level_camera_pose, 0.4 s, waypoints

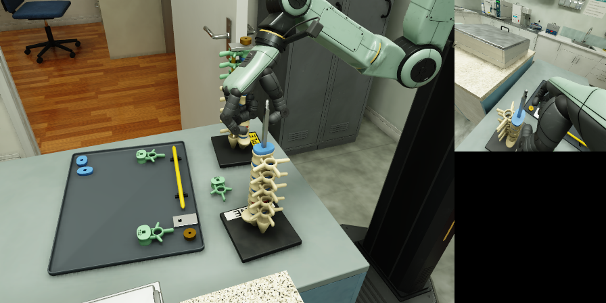R 66 413 620, 22 94 -27, -91 10 -40, 30, tips 22 22 128, 22 90 131, 8 52 89, -14 48 79. Base. Camera 686, 0 60 80, 100 0 0
R517603405522594473409510460030t500500500i500500500m500500500r500500500 B500500500

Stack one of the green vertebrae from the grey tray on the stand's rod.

R516603406523594473409510459030t500500501
